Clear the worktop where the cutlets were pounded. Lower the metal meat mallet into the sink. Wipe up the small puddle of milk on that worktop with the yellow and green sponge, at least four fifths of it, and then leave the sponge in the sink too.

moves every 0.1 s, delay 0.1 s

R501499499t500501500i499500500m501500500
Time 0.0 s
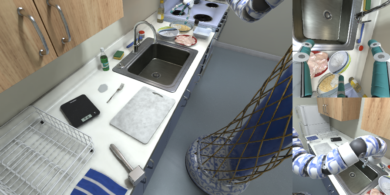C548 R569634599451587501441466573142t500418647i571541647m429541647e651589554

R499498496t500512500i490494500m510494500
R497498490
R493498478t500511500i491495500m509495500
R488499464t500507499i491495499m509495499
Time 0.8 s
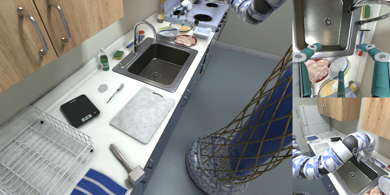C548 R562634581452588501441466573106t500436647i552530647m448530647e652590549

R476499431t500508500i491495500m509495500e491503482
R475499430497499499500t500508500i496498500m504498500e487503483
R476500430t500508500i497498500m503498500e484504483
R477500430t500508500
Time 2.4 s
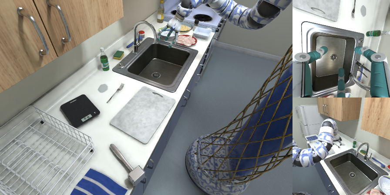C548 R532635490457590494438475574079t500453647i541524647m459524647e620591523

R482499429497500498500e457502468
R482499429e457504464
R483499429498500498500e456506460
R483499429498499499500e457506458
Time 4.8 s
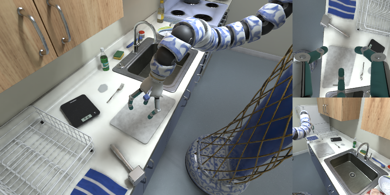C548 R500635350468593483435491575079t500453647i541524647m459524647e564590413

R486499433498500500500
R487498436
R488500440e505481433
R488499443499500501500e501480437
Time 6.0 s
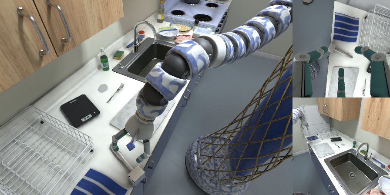C548 R491635308469593480434494575079t500453647i541524647m459524647e565574365

hold
hold
R502499501
hold
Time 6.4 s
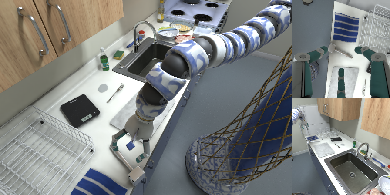C548 R491635309469593480434494575079t500453647i541524647m459524647e565574365

hold
R502498501
hold
hold
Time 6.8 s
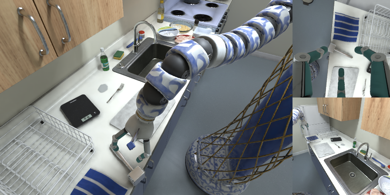C548 R491635309469593480434494575079t500453647i541524647m459524647e565574365

hold
hold
R501501500
R501505500e500504499
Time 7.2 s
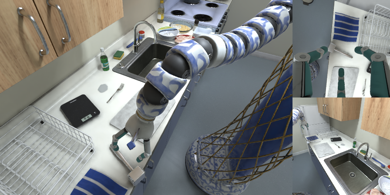C548 R491635309469593480434494575079t500453647i541524647m459524647e565574365

R501512500e500511499
R501519500e500519499
R501525500e500526500
R502531501e500530500
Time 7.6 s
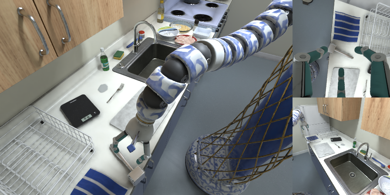C548 R491640309469593480434494575079t500453647i541524647m459524647e565577365

R502533501e500531500
R502531501e500530500
R501529500e500529500
R501529501e500529500
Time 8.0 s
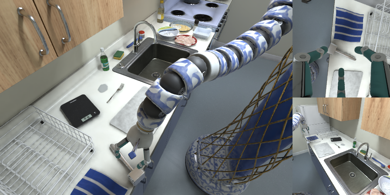C548 R491651309469593480434494575079t500453647i541524647m459524647e565587365

R501529501e500529500
R501528501e500529500
R502529500e500530500
R502528500e500529499
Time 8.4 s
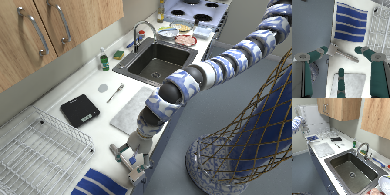C548 R491661309469593480434494575079t500453647i541524647m459524647e565597365

R501528500e500529500
R501528500e500529500
R501528500e500530500
R501529500e500530500
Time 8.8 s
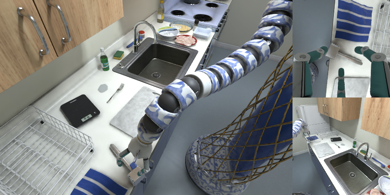C548 R491670309469593480434494575079t500453647i541524647m459524647e565607365

R501528501e500530500
R501526501e500529500
R501521501e499526500
R501514500e499518500
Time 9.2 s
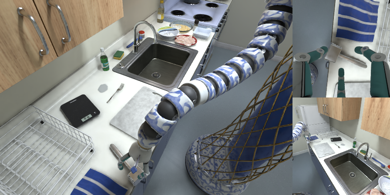C548 R491680309469593480434494575079t500453647i541524647m459524647e565617365

hold
hold
hold
R501501500
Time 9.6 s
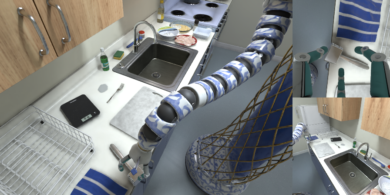C548 R491682309469593480434494575079t500453647i541524647m459524647e565621365

R503505501
R504510501500501500500
R506520502
R507528502
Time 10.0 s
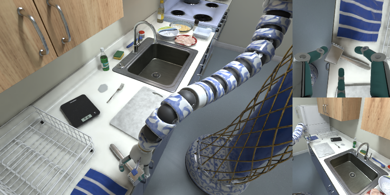C548 R492685309469593480434494575079t500453647i541524647m459524647e565622365

R507534502
R504535502
R501529502
R500522503
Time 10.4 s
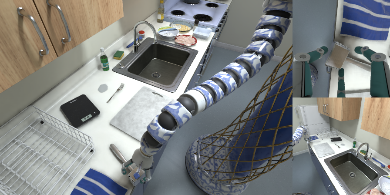C548 R493696309469593480434494575079t500453647i541524647m459524647e567628366

R501512502
hold
hold
hold
